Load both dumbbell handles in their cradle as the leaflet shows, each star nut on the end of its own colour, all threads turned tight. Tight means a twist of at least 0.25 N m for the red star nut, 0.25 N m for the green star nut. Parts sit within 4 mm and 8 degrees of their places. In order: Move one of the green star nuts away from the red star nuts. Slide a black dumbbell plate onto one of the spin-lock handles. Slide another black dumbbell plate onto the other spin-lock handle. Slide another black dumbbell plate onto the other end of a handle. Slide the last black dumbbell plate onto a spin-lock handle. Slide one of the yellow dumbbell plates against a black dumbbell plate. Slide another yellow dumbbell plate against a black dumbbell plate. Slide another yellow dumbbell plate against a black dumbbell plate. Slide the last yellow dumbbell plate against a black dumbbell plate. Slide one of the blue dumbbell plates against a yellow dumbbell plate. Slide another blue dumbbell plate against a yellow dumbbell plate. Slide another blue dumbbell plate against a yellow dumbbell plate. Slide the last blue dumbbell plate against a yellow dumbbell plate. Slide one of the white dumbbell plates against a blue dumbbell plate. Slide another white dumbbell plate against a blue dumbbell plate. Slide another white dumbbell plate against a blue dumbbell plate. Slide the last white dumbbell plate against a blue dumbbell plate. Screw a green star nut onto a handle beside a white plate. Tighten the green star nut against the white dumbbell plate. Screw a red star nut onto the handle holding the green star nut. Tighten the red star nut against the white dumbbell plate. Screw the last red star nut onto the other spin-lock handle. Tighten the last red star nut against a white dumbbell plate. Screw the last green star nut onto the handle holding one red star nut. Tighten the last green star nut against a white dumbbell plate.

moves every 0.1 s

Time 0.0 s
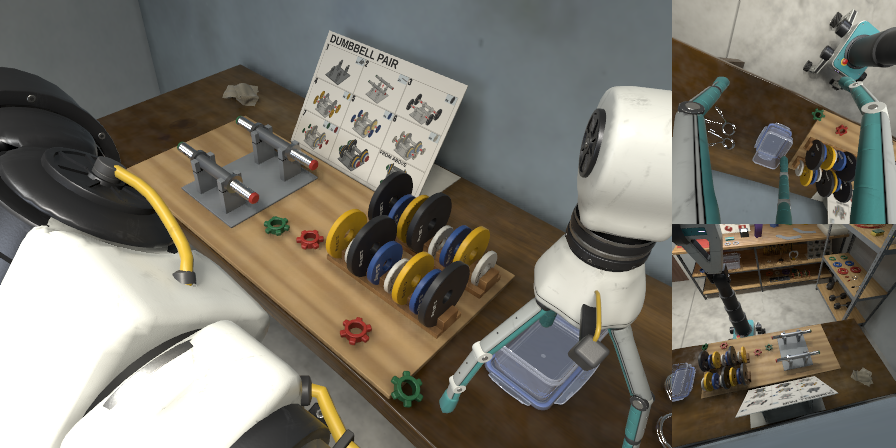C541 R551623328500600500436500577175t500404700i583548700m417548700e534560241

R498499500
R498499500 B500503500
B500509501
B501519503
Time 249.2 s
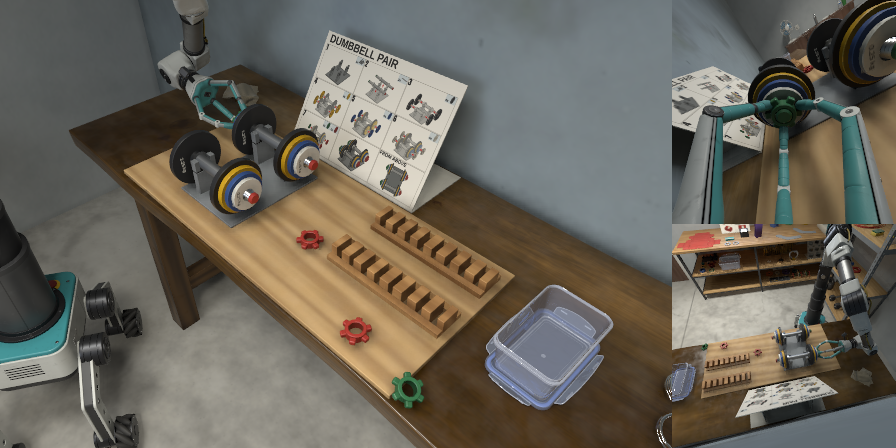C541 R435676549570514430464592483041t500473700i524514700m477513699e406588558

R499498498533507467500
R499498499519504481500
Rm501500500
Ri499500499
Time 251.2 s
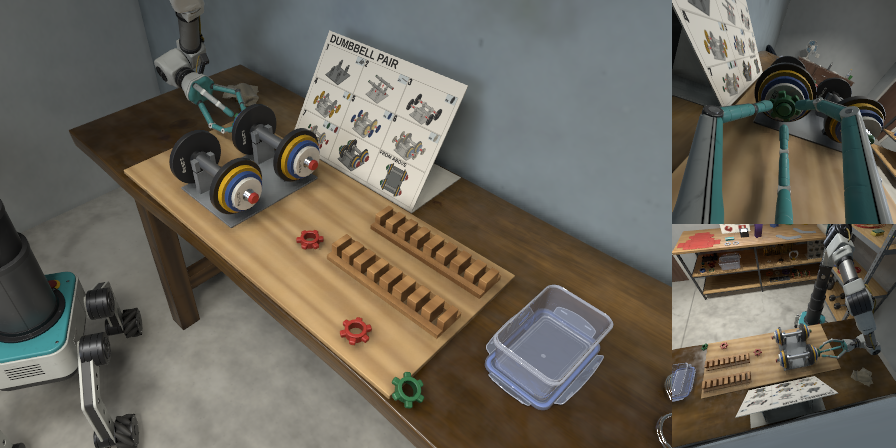C541 R432676553570514430429503430040t500473699i523513699m477513700e402588563

R499498498444489557500
R499498499444488557500i500501500
R499498499444488557500
R499499499444489557500
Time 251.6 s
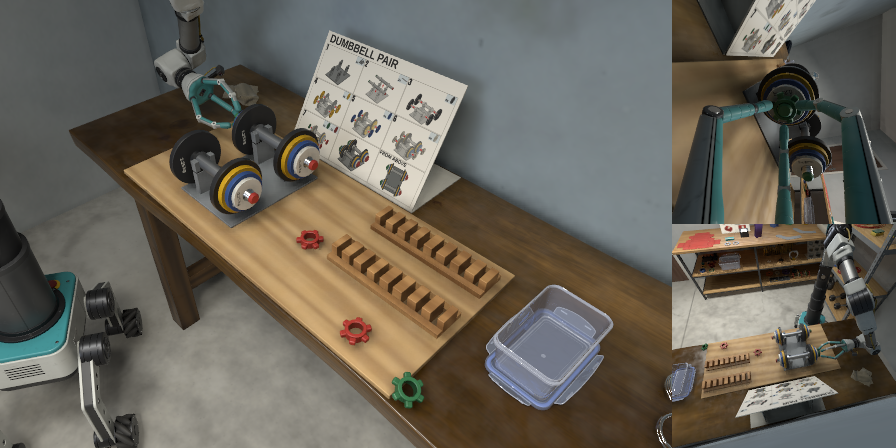C541 R432675553570514430460426446040t500473699i523514699m477513700e402588563

R499499499444489557500
R499499498444489557500e496498505
R499498498444489557500
R499498499444489557500
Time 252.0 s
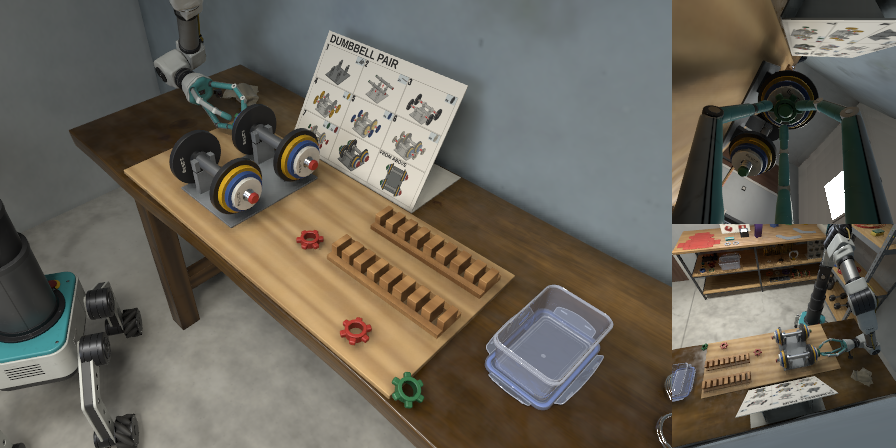C541 R431675552571513430520402501040t500473699i523514699m477513700e401587565

R499498499444489557500
R500498499444489557500
R500499498444489557500
R499499499444489557500
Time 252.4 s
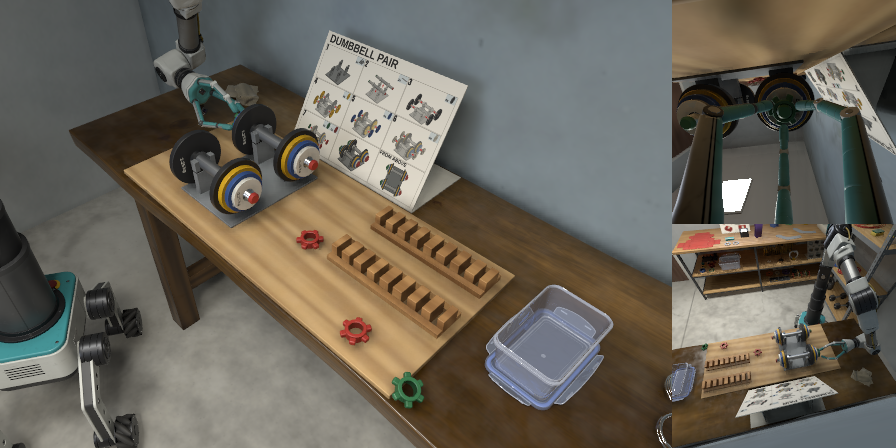C541 R432675552571514431565448556040t500473699i523514699m477513700e401586565

R499499499444489557500
R499498499444489557500
R499498499446489555500
R499498499456491545500e496499505
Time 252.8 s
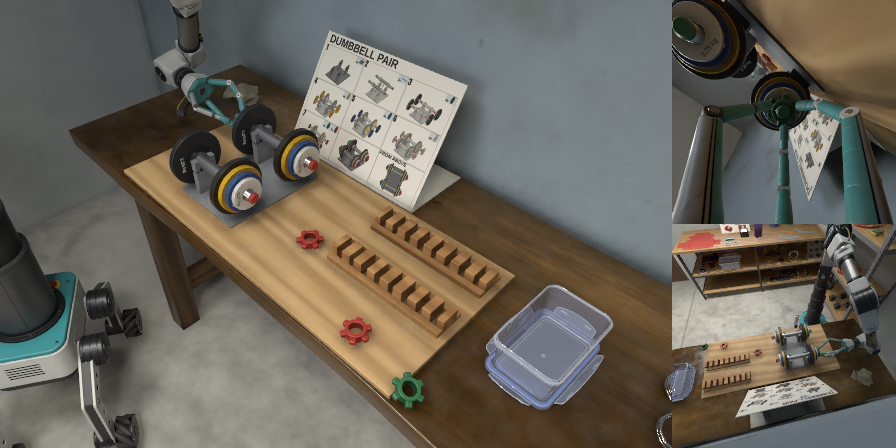C541 R432675553571514431563530571040t500473699i523514699m477513700e400586566

R501499498468494533500
R506499492481497519500
R511498486493499507500
R512498486513503486500
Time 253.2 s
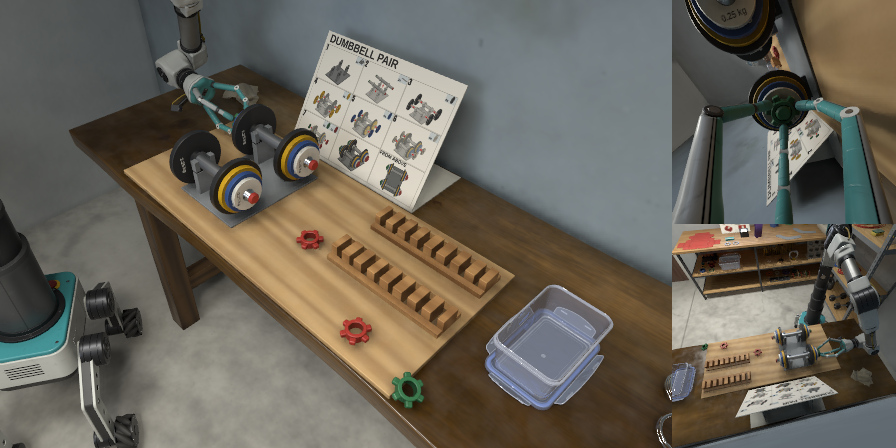C541 R434675550570514430552557564040t500473699i523514699m477513700e401585566

R508498490533506467500
R503499495548509452500
R500499498554511445500
R500499498557512442500m499500500
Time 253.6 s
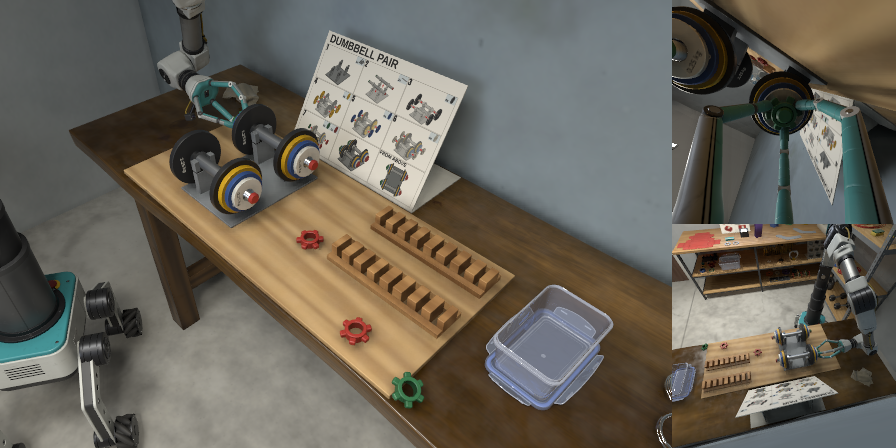C541 R435676549571514431571492570041t500473699i523513699m477514700e403585564

R500499498557512442500
R500498498558511441500m499499500
R500498498558511441500e500502499
R500498498558511441500
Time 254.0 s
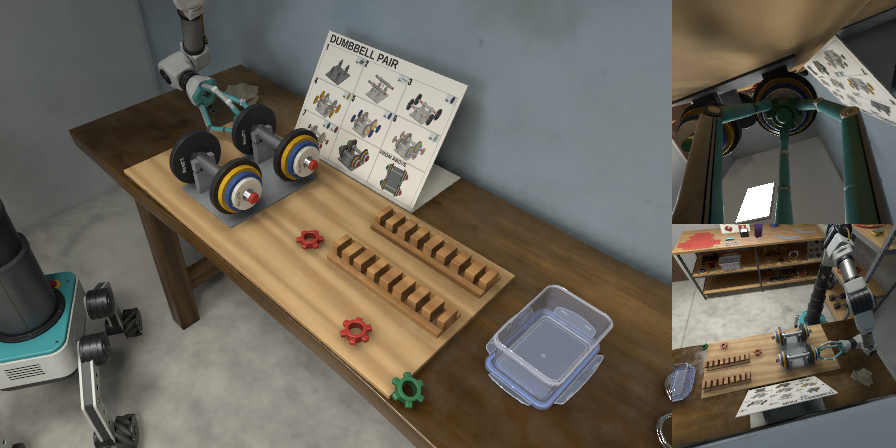C541 R436675549571514430547418532041t500473699i524513699m477514700e403585562

R499499498558511442500
R499499498558511442500
R499499498558512442500
R500498498558512441500
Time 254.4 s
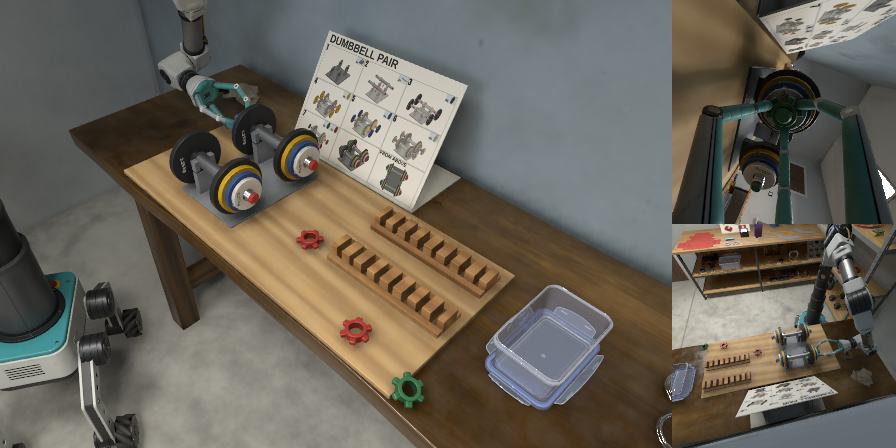C541 R435676549570514430489405469042t500473699i524513699m476514700e404586561

R500498499558512441500t500503500i497499500m502497500
R500498498557512441500t500505500i495498500m505497500
R500498498557512441500t500505500
R500499498558512442500t500505498i493497498m507496498e501503498
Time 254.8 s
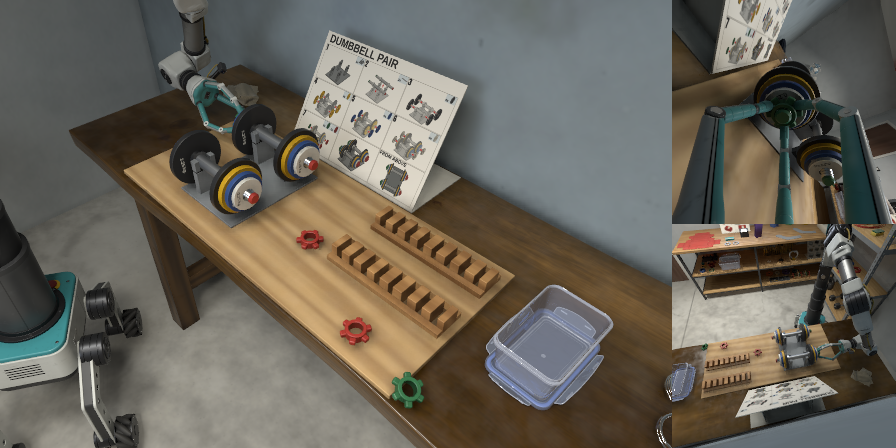C541 R436675549570514430438464431037t500475700i522512700m479513700e405587560

R500499498558511441500t500516495i480490493m519488493
R499498498558511441500t500525491i468483487m531481486
R499498498558512441500t500527491i465481485m533479485
R498498499558512442500
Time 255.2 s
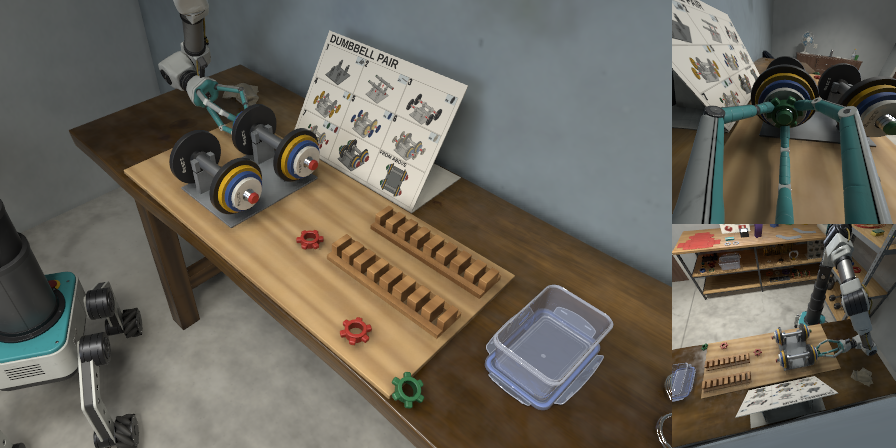C541 R436675548570514430434550443034t500478698i521511699m481513700e406587559

R498498499556512444500t500525492m532478485
R498499499548510452500
R497498498537508463500i463485485m527475485e499502501
R496497497523505477500i458491484m520472487
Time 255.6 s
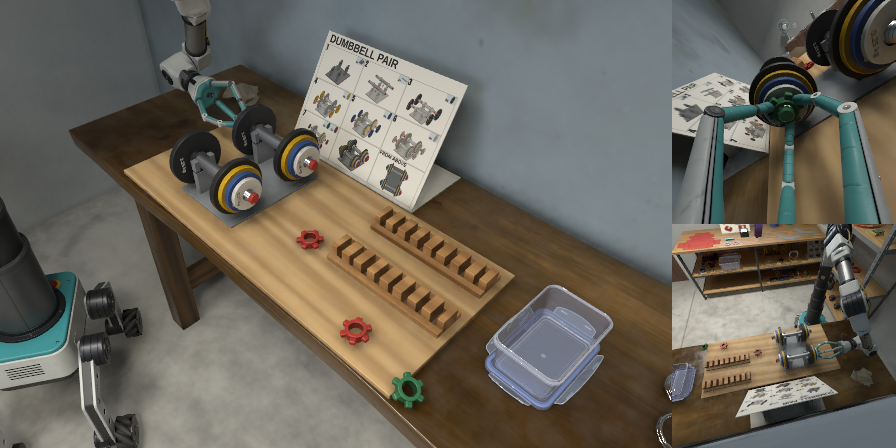C541 R437676549571514431467593485034t500478698i528506700m489517699e406588558

R495496496513503488500i455494484m517470487
hold
Rt501524492i457491483m521469486
hold
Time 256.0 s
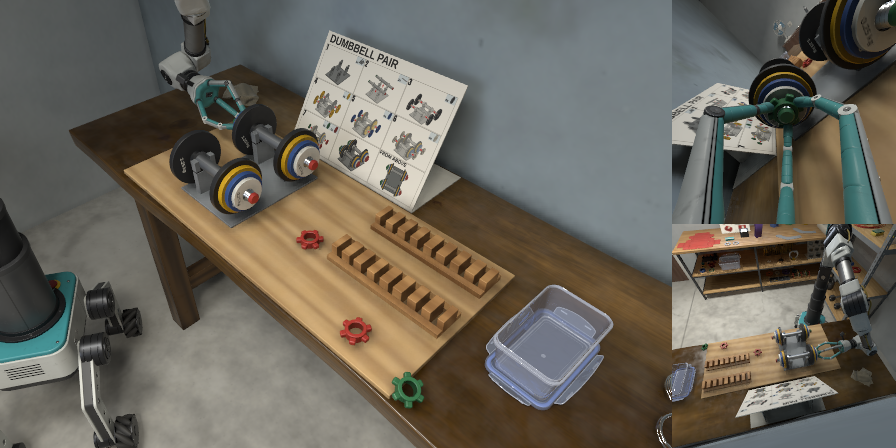C541 R436675549571513431473596491034t500478698i525509700m485516699e406588558

Rt501524492i456492483m520467486
hold
R497499498501501500500t501518495i470488489m520481490
R497499498498501503500t500506498i489498497m506492497
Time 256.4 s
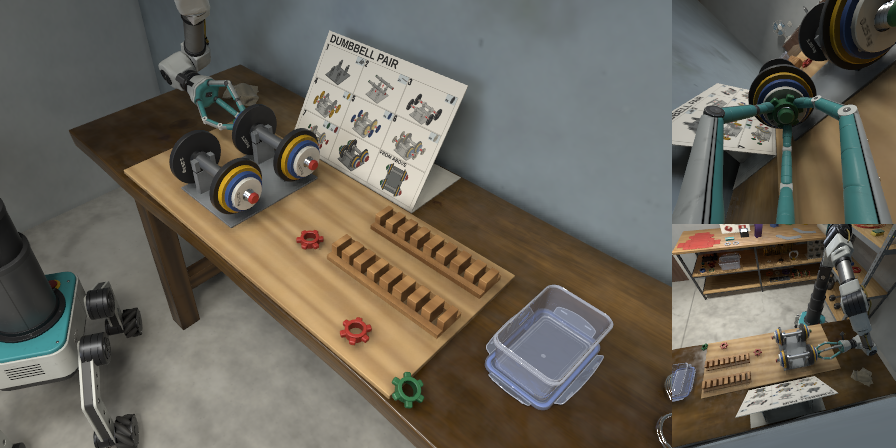C541 R436675549571513431473596491034t500478698i525509700m485516699e406588558

R496499499494500507500t500499500i501500500m500501500
R491499503494500507500t500499500i501501500m499501500
R486498509t500499500i501501500m499501500
R481498515t500499500i502502500m499501500
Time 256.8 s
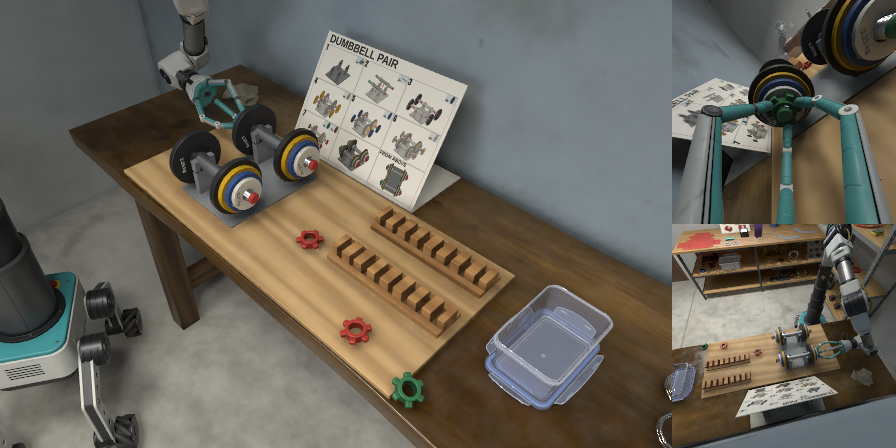C541 R434676550570514430467593486039t500474698i526510700m482517699e405588559

R479498517t500496500i504503500m494502500
R485499512t500494501i502504500m492501500
R492499506t500496501i500504499m493499500
R497499502m496498500
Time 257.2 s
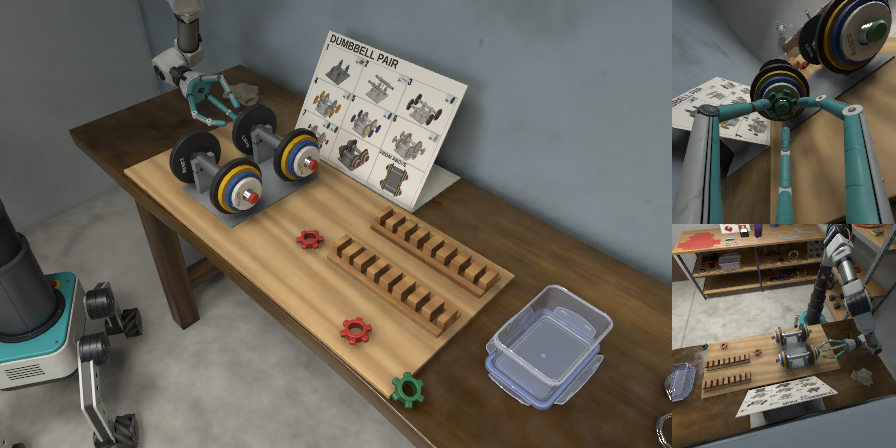C541 R430675554570514430467593486049t500469699i528515700m474517699e402589562

Ri499501500
Rm499499500
Rt500499501
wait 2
R491492505500499501500e495494508
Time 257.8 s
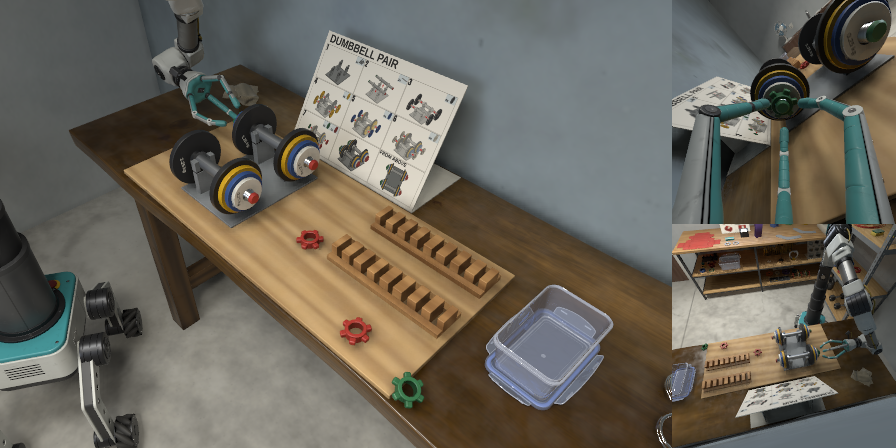C541 R430675555570514430467593486050t500468700i528515700m473516699e402590562

R481485512498499505500e492486514
R466477521493496518500e494475516
R455472525487493532500e500469510
R447469527482489544500e506465503
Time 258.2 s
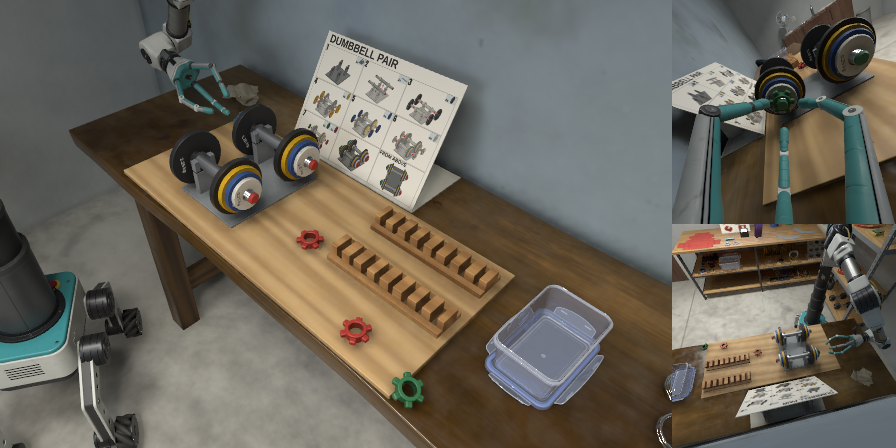C541 R419670561570523432449583476050t500468700i528515700m473516699e401583566

R444468527480485551500e509467498
R442469526479481553500e508472497
R441470526479478553500e507474497
R442471524480474552500
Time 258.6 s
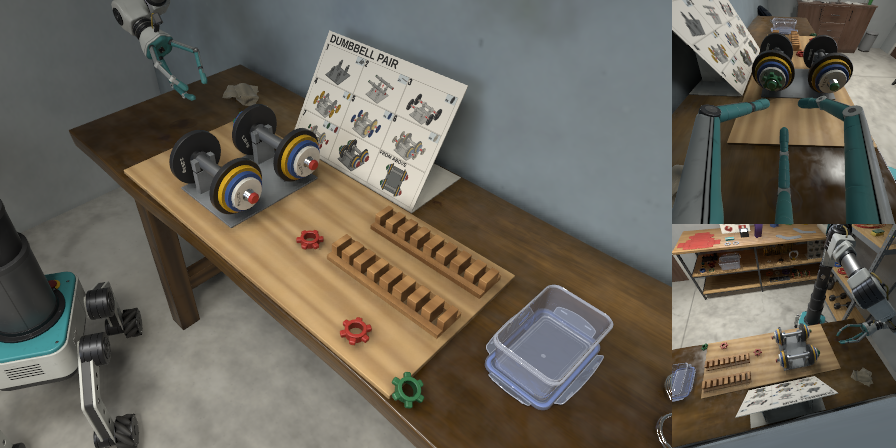C541 R401662570563546438422536448050t500468700i528515700m473516699e404573565

R442472524482471551500
R443474522483468550500
R443475522485465549500
R444476521487461547500
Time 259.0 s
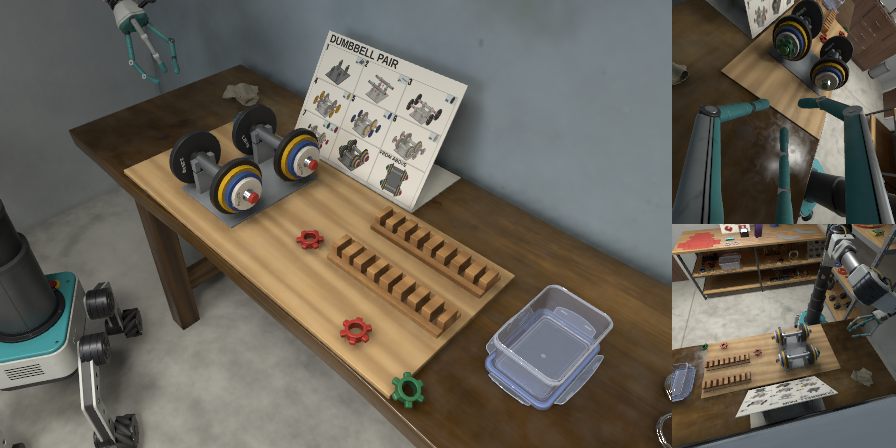C541 R382656578552567448441484421050t500468700i528515700m473516699e405568564

R444477521489459545500
R445478519491456543500
R445479519493454541500
R446480519495452539500e503489497
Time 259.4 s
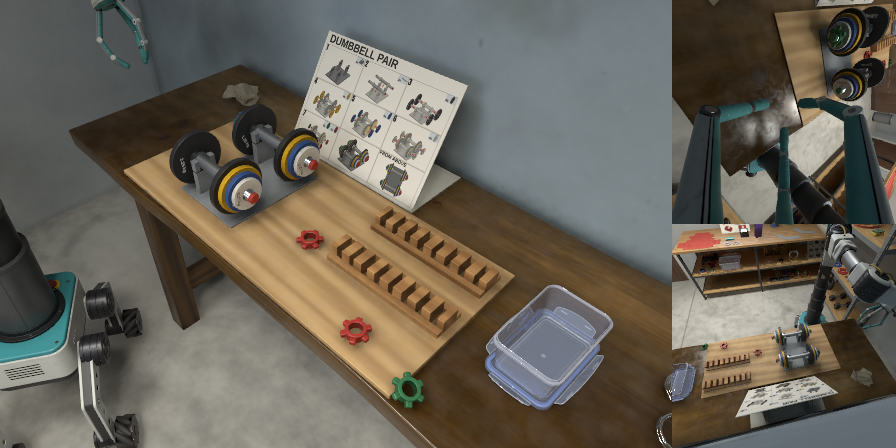C541 R364651585538584461497459409050t500468700i528515700m473516699e406564564

R446481519498450537500
R447481518500448535500
R447482517502447532500
R448484516505445530500
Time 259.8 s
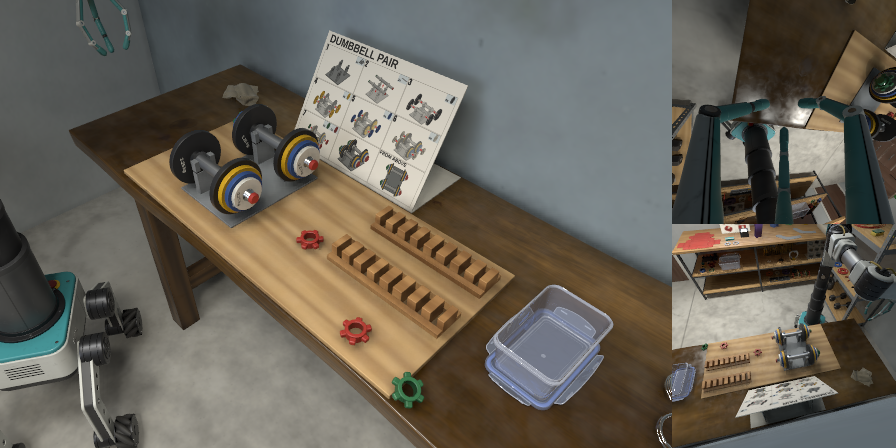C541 R346646592521595477560469426050t500468700i528515700m473516699e406562564

R449485516508444527500
R450487516510444525500e504497495
R452488515513444522500e506496493
R455490514515445519500
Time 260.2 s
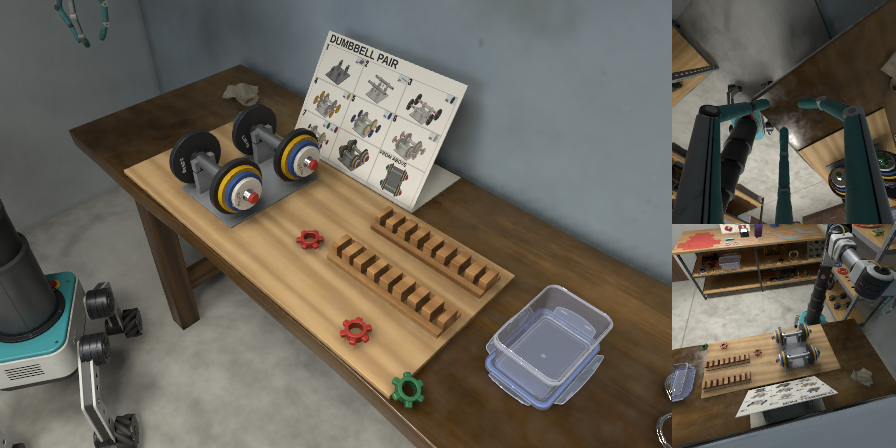C541 R329643599503600495596496474050t500468700i528515700m473516699e406560563

R458493513516448516500
R465498510515457512500
R472502507512468509500
R482502505508481505500
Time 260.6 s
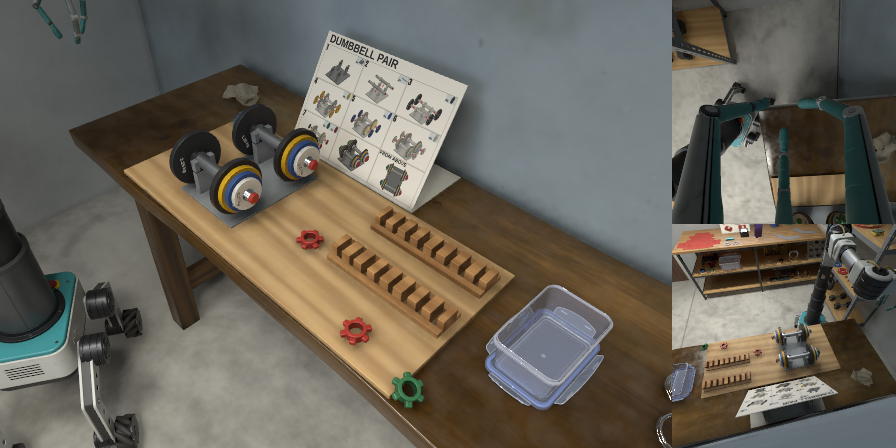C541 R318642603489599509598509519050t500468700i528515700m473516699e407561563

hold
hold
hold
hold
hold
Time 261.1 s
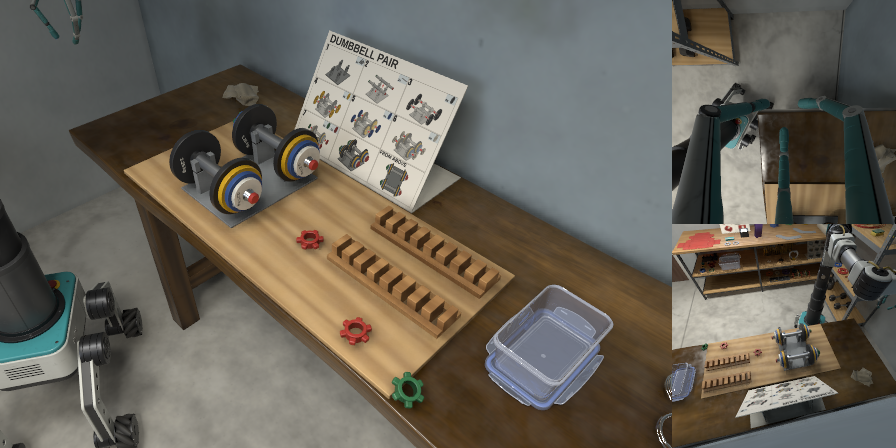C541 R316643604487599510596510525050t500468700i528515700m473516699e407561563

B498497498
B493492493
B488485488
B482479482
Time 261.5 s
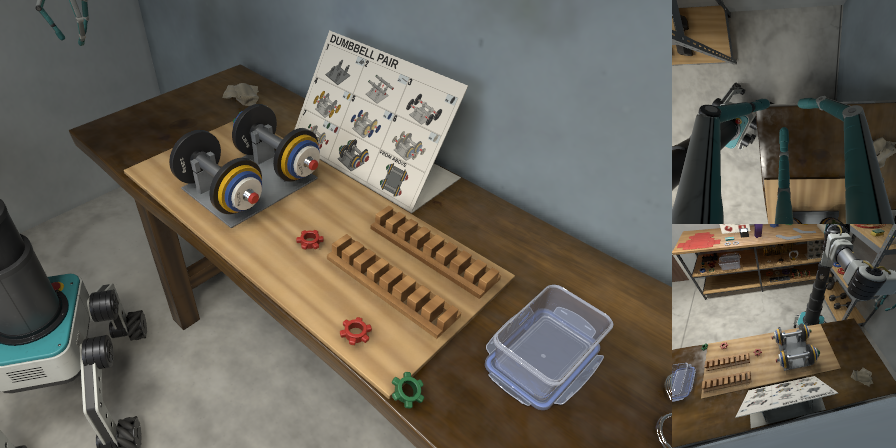C541 R323642600488599510597510522050t500468700i528515700m473516699e412561558

B477474477
B472469473
R500499498 B469465468
B464461464
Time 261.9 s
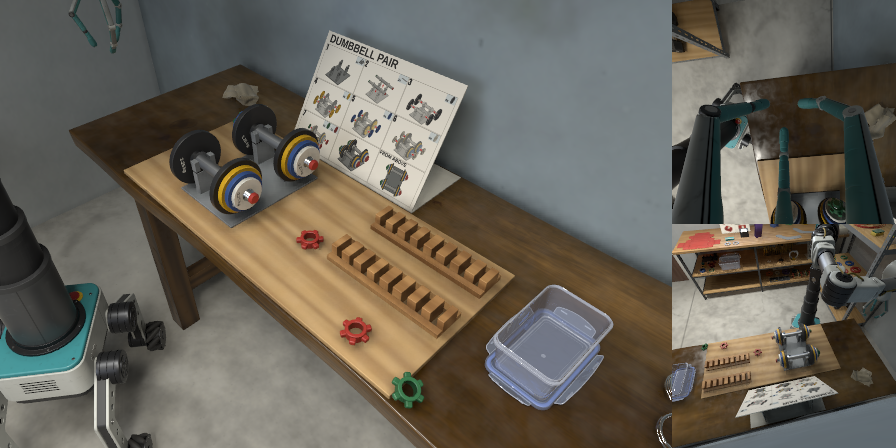C541 R350643588488599511599510514050t500468700i528515700m473516699e433561540

B460457460
B457454458
B455451455
B452449453
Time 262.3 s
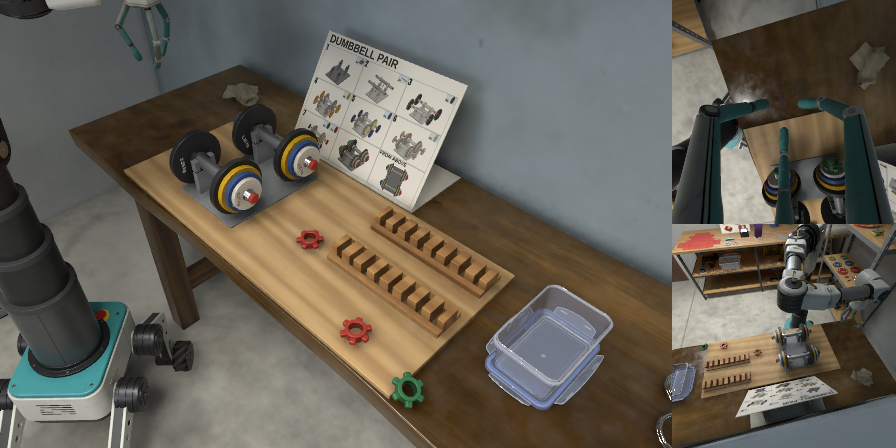C541 R386643566490599513599510501050t500468700i528515700m473516699e461561509

B450447451
B450446450
B450446450
B450446451
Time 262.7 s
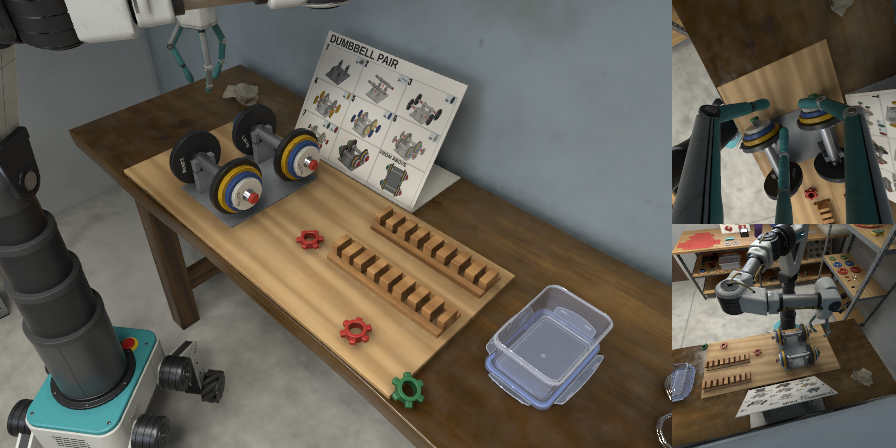C541 R424643535492599514599510487050t500468700i528515700m473516699e490561468

B450447452
B452449453
B454451455
B457454457
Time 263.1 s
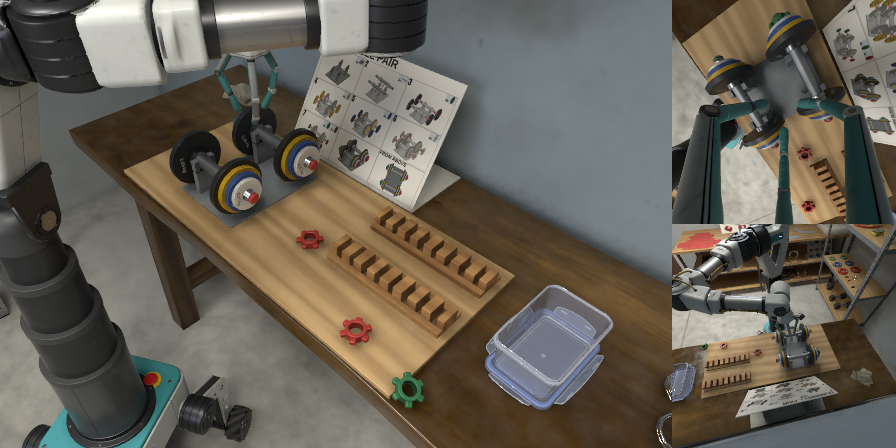C541 R455643501494599515596510474050t500468700i528515700m473516699e511561425

B461457460
B465461464
B468465468
B472470472
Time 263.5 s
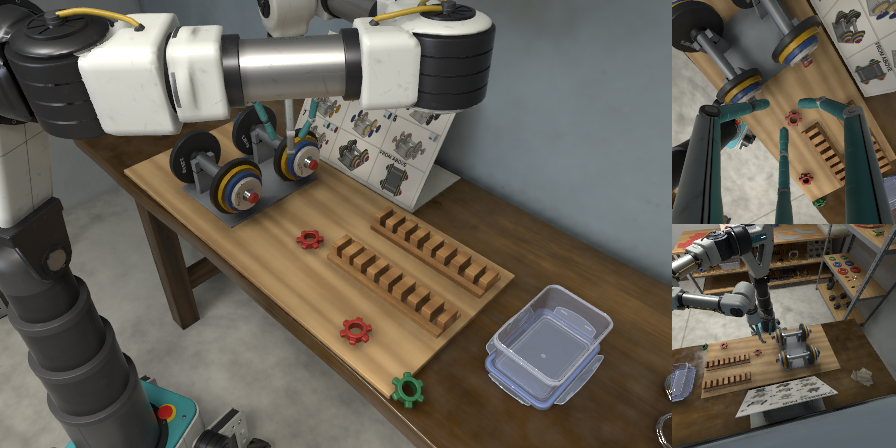C541 R475643473495599516593510464050t500468700i528515700m473516699e524561391

B477475477
B483480482
B488486488
B493492493
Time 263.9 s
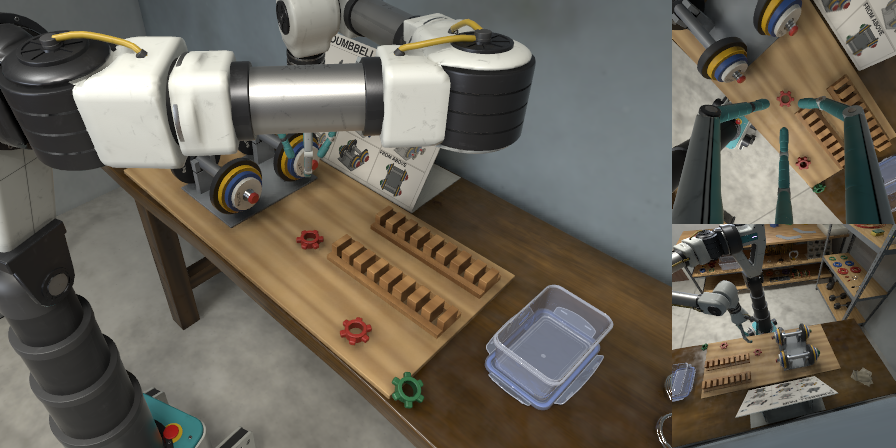C541 R484643459496599516591510459050t500468700i528515700m473516699e529561372

hold
hold
hold
hold
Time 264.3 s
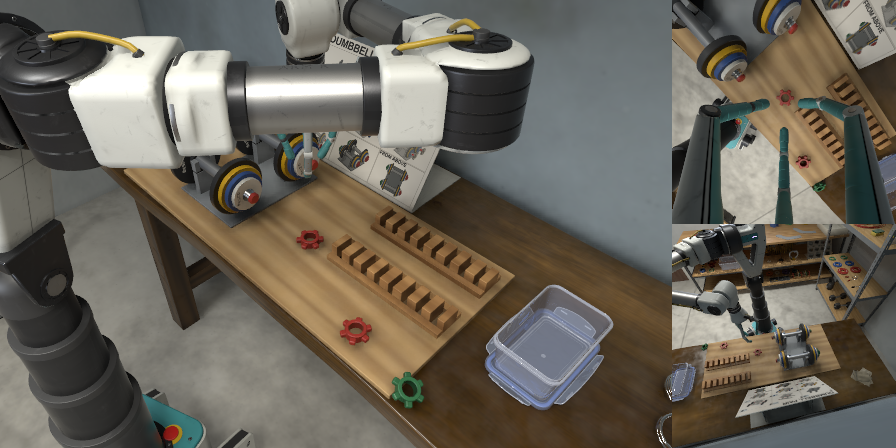C541 R483643459496599516591510459050t500468700i528515700m473516699e529561371

hold
hold
hold
hold
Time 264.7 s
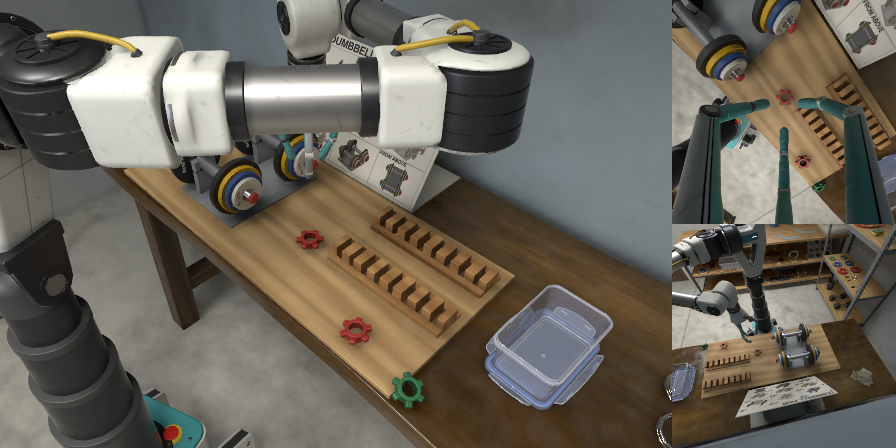C541 R484643458496599516591510459050t500468700i528515700m473516699e529561370

hold
R498510500
R498524500
R497545501
R497561501
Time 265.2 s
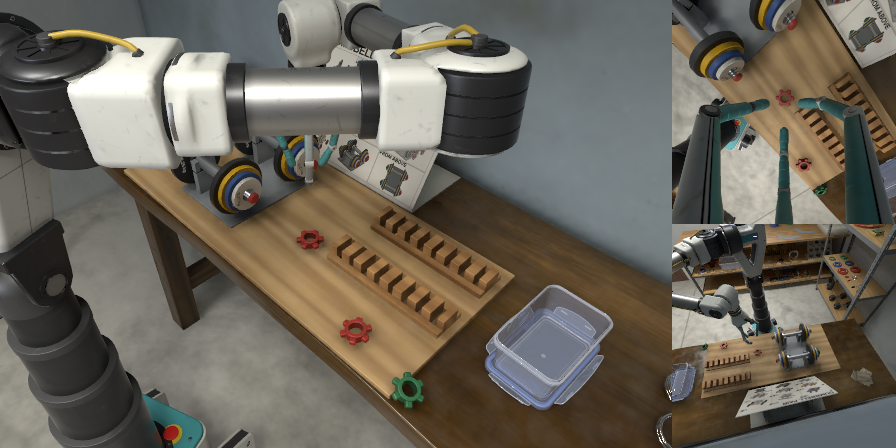C541 R484649459496599516591510459050t500468700i528515700m473516699e529563371

R497572501
R497575501e498524514
R497566500501501500500e498520512
R497552500
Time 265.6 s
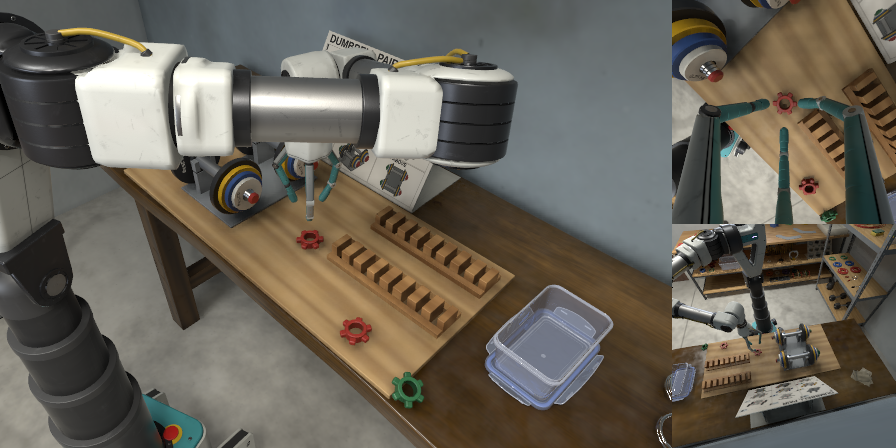C541 R483672459496599515591510459050t500468700i528515700m473516699e528571376

R498532499
R498516499
hold
hold
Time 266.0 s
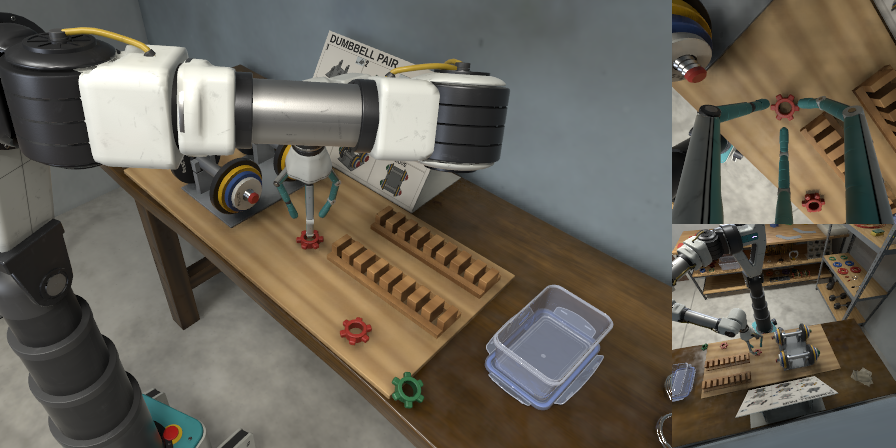C541 R483680459496599516590510458050t500468700i528515700m473516699e528573378

hold
hold
R499506499
R500514498
R500524498500501501500
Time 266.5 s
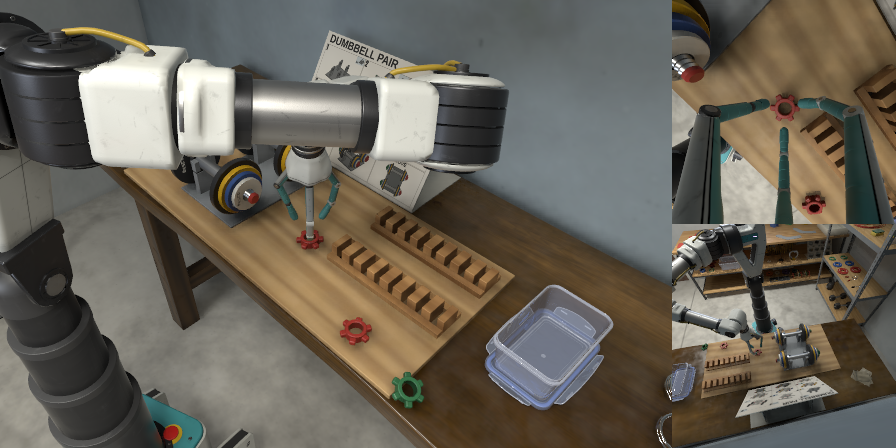C541 R483682459496599516590510458050t500468700i528515700m473516699e528574378

R500529498t500504500i497499500m502498500
R499528499501501501500t500509500i492496500m507496500
R499523499t500503499i497499499m502499499
R499514499t500507498i491495497m509495498
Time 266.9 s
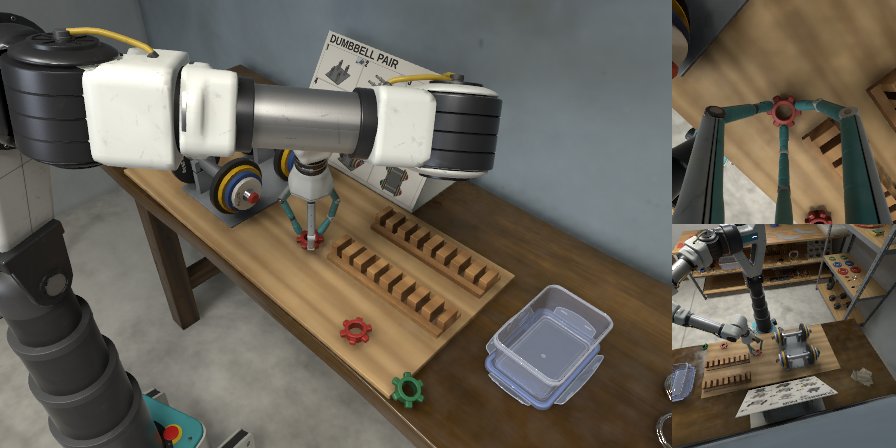C541 R483691459495598517590512458038t500475700i522513700m478513699e527578379

R499507499t500501500i499500500m503498500
Rt500499501i501501501m498501501
Rt500504499i494497499m504498499
Rt500510497i487492496m510494497
Rt500515495i483490494m516491495
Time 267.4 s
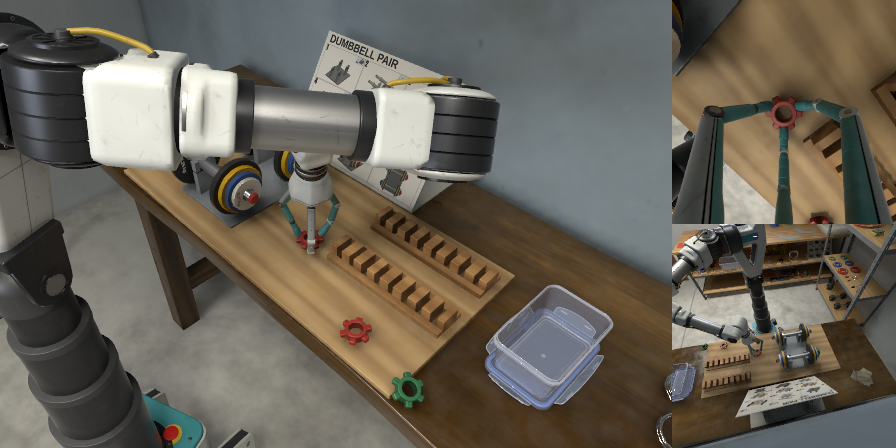C541 R483692459495598517590512457036t500475699i521512699m479512698e527578380

R499498500t500513496
R501491501501504502500
R503484503503510505500
R506478506505521512500
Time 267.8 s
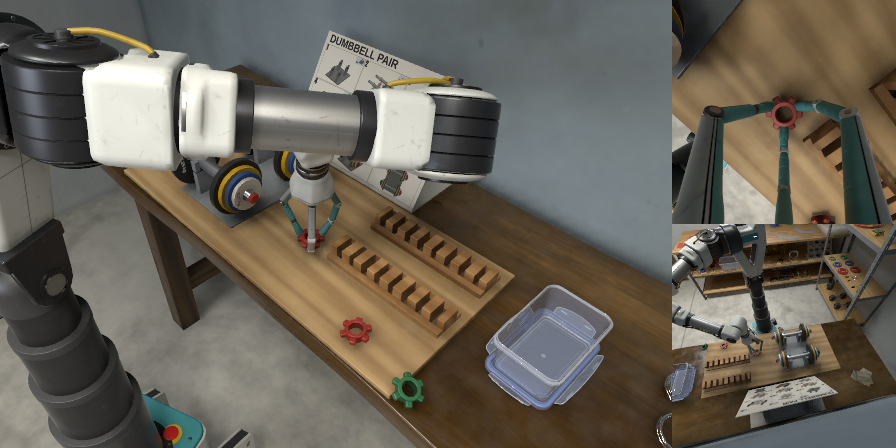C541 R484691459494598518588514454035t500476698i521513699m480512698e527578378

R508476508507532519500
R511477511507541525500
R512479513507545530500
R513481514505547534500e499499462
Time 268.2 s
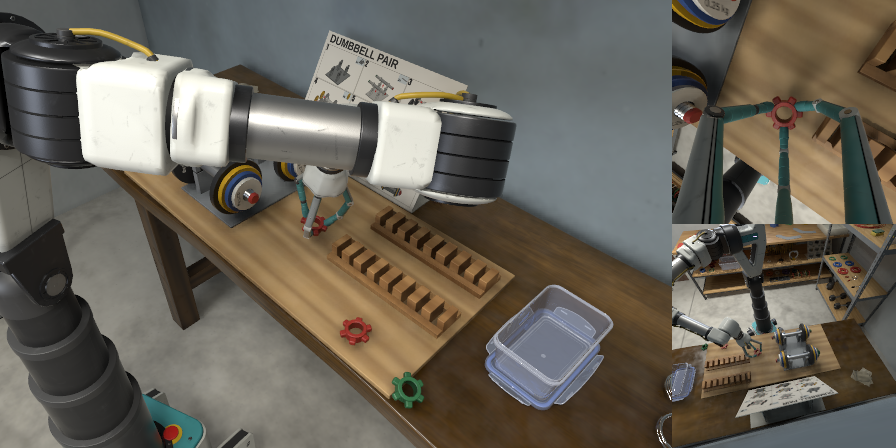C541 R486684463480594529559535427035t500476698i521513699m480512698e528577367

R514484515503546536500
R515485516501545539500
R515487517499543540500
R515490517497541542500
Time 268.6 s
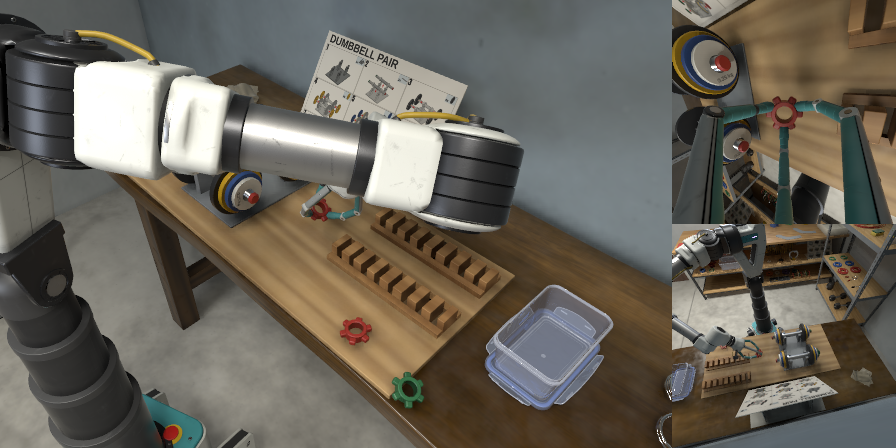C541 R488679469462581544500548412035t500476698i521513699m480512698e527578358

R514491518494539543500
R513493519492537545500
R512493520490535547500
R511495521489532549500
